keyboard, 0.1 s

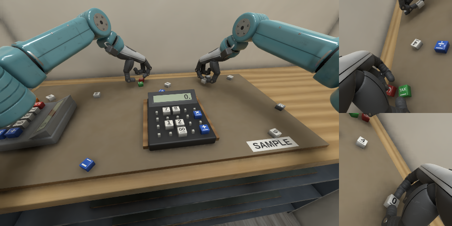R 145 252 498, 0 100 -1, -59 0 81, 7, tips 18 30 107, 18 61 108, 7 43 70. L -123 247 498, 0 100 -1, -73 0 -68, 21, tips 17 -22 107, 17 -72 108, 6 -44 74. Base. Head 0 40. Camera 1142, 0 64 76, 100 0 0

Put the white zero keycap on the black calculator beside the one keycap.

R> a10 r15 s20 e2 x7 middle 0 0 -2 L> d1 w1
